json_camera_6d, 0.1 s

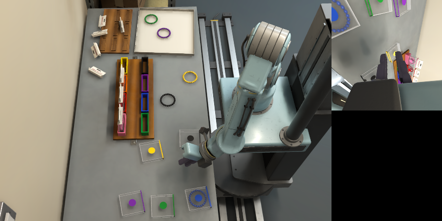R 73 179 1261, -66 48 59, -74 -28 -60, 18. Base. Camera 1281, 0 -53 -85
{"arm": {"position": [0.073, 0.179, 1.261], "rotation": [0.121, 0.832, -0.541, -0.745, -0.284, -0.604], "gripper": 0.018}, "base": [0.000, 0.000, 0.000]}

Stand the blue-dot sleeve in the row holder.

{"arm": {"position": [0.110, 0.215, 1.266], "rotation": [0.140, 0.833, -0.536, -0.676, -0.315, -0.666], "gripper": 0.018}, "base": [0.000, 0.000, 0.000]}
